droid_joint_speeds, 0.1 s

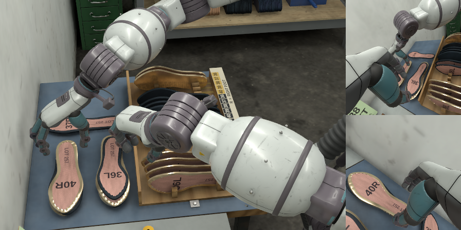R joints 88 13 -71 77 32 -73 54, 874 106 80, 3 -1 -100, 99 12 3, 77, tips 21 10 153, 30 106 155, 6 107 154. L joints 78 68 -52 109 95 -55 -10, 681 278 213, -1 -21 -98, -71 69 -14, 36, tips 21 -29 153, 30 -86 154, 6 -86 154. Torso joints 478. Base. Camera 712 1062 993, -10 -75 -66, -99 12 1

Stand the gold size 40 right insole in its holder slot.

[-0.02, -0.03, -0.03, -0.03, -0.04, 0.01, 0.03, 0.36, 0.000, 0.000, 0.000, 0.000, 0.000, 0.000, 0.000, 0.000, 0.000, -0.03, 0.04, 0.01, -0.01, 0.05, 0.03, -0.06, 0.69, 0.000, 0.000, 0.000, 0.000, 0.000, 0.000, 0.000, 0.000, 0.000, 0.001, 0.000, 0.000, 0.00]
